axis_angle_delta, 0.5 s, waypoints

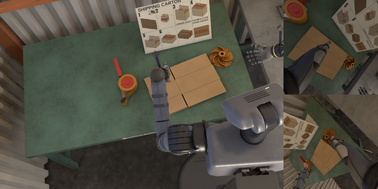R 563 -148 237, -2 98 -20, 44 -17 -88, 28, tips 56 104 74, 26 141 101, 4 153 102, -17 145 98, -40 121 88. L 530 194 224, 30 -85 -42, -32 -51 80, 28, tips 55 -104 74, 26 -141 100, 5 -154 102, -17 -145 98, -40 -121 88. Base. Camera -196 253 1674, 38 9 -92, -5 -99 -12

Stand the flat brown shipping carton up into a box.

right position: 0.0 0.0 0.0; rotation: -0.64 -0.37 -0.67 0.1; gripper: 2.8; thumb: 0.0 0.0 0.0; index: 0.1 0.3 -0.4; middle: 0.0 0.0 0.0; ring: 0.0 0.0 0.0; little: 0.0 0.2 -0.3
left position: 0.0 0.0 0.0; rotation: 0.79 0.61 0.06 0.2; gripper: 2.9; thumb: 0.0 0.1 0.0; index: 0.1 -0.3 -0.4; middle: -0.1 0.1 0.0; ring: 0.0 0.0 0.0; little: 0.0 -0.2 -0.2
base: -0.9 0.0 2.4
